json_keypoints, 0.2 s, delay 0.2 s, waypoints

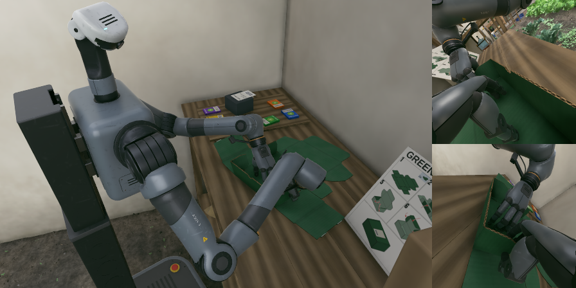R 511 -254 853, 11 1 -99, 34 94 4, 0, tips 17 37 107, 24 51 109, 6 45 63, -14 42 57. L 494 -124 839, 2 -2 -100, 17 99 -2, 77, tips 16 -2 124, 28 -94 126, 6 -97 125, -17 -97 121. Base. Camera -69 -776 1613, 41 71 -57, 85 -53 -6
{"right": {"points": [497.5, -254.8, 972.3, 507.7, -263.5, 852.6, 514.6, -244.7, 853.5], "thumb": [17.1, 37.4, 107.1], "index": [24.3, 51.4, 108.6], "middle": [5.6, 44.7, 63.2], "ring": [-13.5, 42.4, 57.0]}, "left": {"points": [491.0, -121.4, 959.4, 501.9, -76.1, 838.6, 485.3, -171.9, 840.3], "thumb": [16.3, -1.9, 124.4], "index": [27.9, -94.5, 125.6], "middle": [5.6, -96.7, 124.5], "ring": [-17.1, -97.0, 120.7]}, "base": [0.0, 0.0, 0.000]}

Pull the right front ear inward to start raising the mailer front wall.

{"right": {"points": [499.5, -255.4, 970.1, 508.3, -264.1, 850.3, 515.1, -245.0, 851.1], "thumb": [18.7, 45.3, 103.6], "index": [23.4, 43.5, 103.3], "middle": [5.6, 44.8, 64.4], "ring": [-13.3, 41.6, 57.4]}, "left": {"points": [493.1, -119.9, 956.5, 504.0, -70.8, 835.2, 485.8, -175.7, 837.8], "thumb": [17.3, 7.1, 122.4], "index": [27.8, -96.8, 125.3], "middle": [5.6, -96.9, 124.6], "ring": [-17.4, -96.8, 120.7]}, "base": [-0.1, 0.0, 0.000]}
